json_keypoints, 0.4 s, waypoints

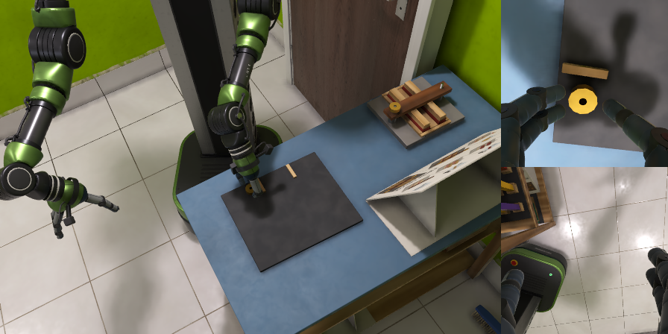R 599 -221 134, 2 0 -100, 45 -89 1, 126, tips 0 -75 146, 12 74 147, -12 74 147. L 448 185 39, 2 0 -100, 84 54 1, 39, tips 0 28 146, 12 -28 147, -12 -27 147. Base. Camera 1111 340 1122, -55 -12 -82, -5 99 -11
{"right": {"points": [596.0, -221.6, 254.3, 566.3, -156.1, 133.6, 631.7, -286.8, 135.1], "thumb": [0.0, -74.9, 145.6], "index": [11.5, 73.6, 146.7], "middle": [-11.5, 73.6, 146.7]}, "left": {"points": [446.1, 184.8, 158.5, 472.9, 200.3, 38.9, 423.4, 168.8, 38.2], "thumb": [0.0, 28.1, 145.6], "index": [11.5, -28.2, 146.8], "middle": [-11.5, -27.2, 147.0]}, "base": [0.0, 0.0, 0.000]}

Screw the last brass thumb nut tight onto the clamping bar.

{"right": {"points": [595.2, -221.6, 254.6, 565.6, -156.1, 133.9, 631.0, -286.7, 135.4]}, "left": {"points": [447.0, 184.4, 145.9, 465.7, 196.0, 25.9, 428.3, 172.1, 26.0], "thumb": [0.0, 20.6, 145.6], "index": [11.5, -20.9, 146.9], "middle": [-11.5, -20.0, 147.0]}, "base": [0.2, 0.1, 0.000]}
